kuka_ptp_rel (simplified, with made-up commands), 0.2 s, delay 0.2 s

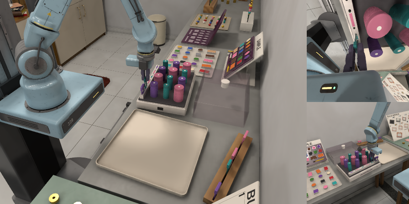R joints -45 29 -13 129 8 27 99, 382 219 110, 1 0 -100, 100 7 1, 7. Torso joints 536. Camera 692 -574 633, -26 75 -61, 94 33 0

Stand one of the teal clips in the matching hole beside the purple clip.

PTP_REL {A1 0.48, A2 1.10, A3 0.61, A4 0.10, A5 0.90, A6 -1.39, A7 -0.09}
GRIP(0.0)
